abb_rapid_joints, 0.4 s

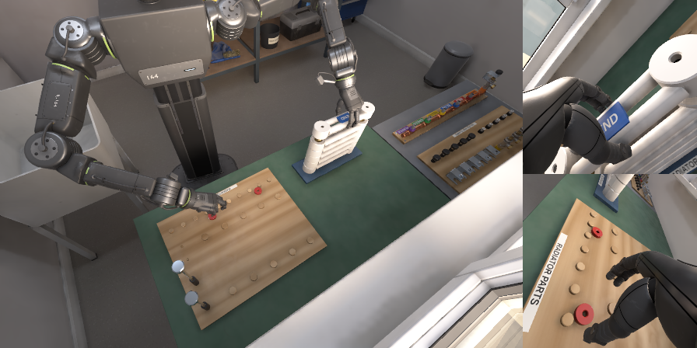R joints 61 31 -90 89 84 -40 -31, 475 -8 852, 0 2 -100, 15 99 2, 65, tips 12 0 105, 20 78 105, 5 78 105, -8 33 56, -17 33 50. L joints 53 109 -72 117 68 -36 33, 391 510 1021, 0 6 -100, -99 -16 -1, 47, tips 13 -10 104, 20 -69 106, 6 -70 105, -9 -36 47, -18 -35 43. Torso joints 790. Base. Camera 875 8 1642, -50 21 -84, 35 94 2
T_ROB_R: MoveAbsJ [61.1,30.8,-90.0,88.7,84.0,-40.3,-30.6], vmax, fine, tool0;
T_ROB_R: g_MoveTo 65.2;
T_ROB_R: Set_thumb [12.4,0.1,104.8];
T_ROB_R: Set_index [20.2,78.2,104.9];
T_ROB_R: Set_middle [4.8,77.7,105.1];
T_ROB_R: Set_ring [-8.0,33.4,55.9];
T_ROB_R: Set_little [-17.5,33.1,49.8];
T_ROB_L: MoveAbsJ [52.7,109.1,-72.1,117.1,67.8,-36.0,33.2], vmax, fine, tool0;
T_ROB_L: g_MoveTo 46.7;
T_ROB_L: Set_thumb [12.7,-10.1,104.3];
T_ROB_L: Set_index [20.0,-69.2,105.6];
T_ROB_L: Set_middle [5.7,-69.5,105.2];
T_ROB_L: Set_ring [-8.8,-36.3,46.9];
T_ROB_L: Set_little [-18.4,-35.0,42.7];
Set_torso [789.8];
Set_base [0.0,0.0,0.0];

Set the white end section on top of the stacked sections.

T_ROB_R: MoveAbsJ [61.0,30.8,-90.0,88.8,84.0,-40.3,-30.6], vmax, fine, tool0;
T_ROB_R: g_MoveTo 65.8;
T_ROB_R: Set_thumb [12.5,0.4,104.7];
T_ROB_R: Set_index [20.2,78.3,104.9];
T_ROB_R: Set_middle [4.8,77.9,105.1];
T_ROB_R: Set_ring [-8.1,33.8,55.4];
T_ROB_R: Set_little [-17.3,33.2,49.9];
T_ROB_L: MoveAbsJ [51.9,107.6,-74.4,116.0,64.8,-34.1,37.0], vmax, fine, tool0;
T_ROB_L: g_MoveTo 31.4;
T_ROB_L: Set_thumb [14.6,-35.2,99.3];
T_ROB_L: Set_index [18.9,-57.1,104.3];
T_ROB_L: Set_middle [5.8,-56.5,102.2];
T_ROB_L: Set_ring [-9.1,-35.8,46.6];
T_ROB_L: Set_little [-18.0,-35.0,42.6];
